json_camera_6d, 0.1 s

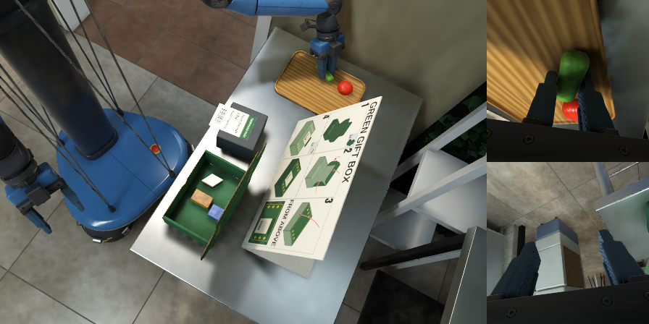R -406 121 830, 30 72 63, 76 -58 30, 70. L 266 -289 1184, 14 67 73, 85 -46 26, 28. Base. Camera 991, 9 -36 -93
{"right": {"position": [-0.406, 0.121, 0.830], "rotation": [-0.579, -0.388, 0.717, 0.760, -0.575, 0.303], "gripper": 0.070}, "left": {"position": [0.266, -0.289, 1.184], "rotation": [-0.516, -0.581, 0.629, 0.846, -0.464, 0.265], "gripper": 0.028}, "base": [0.000, 0.000, 0.000]}

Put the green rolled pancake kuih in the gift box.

{"right": {"position": [-0.406, 0.121, 0.830], "rotation": [-0.579, -0.388, 0.717, 0.760, -0.575, 0.302], "gripper": 0.070}, "left": {"position": [0.266, -0.289, 1.184], "rotation": [-0.515, -0.582, 0.630, 0.846, -0.463, 0.265], "gripper": 0.023}, "base": [0.000, 0.000, 0.000]}
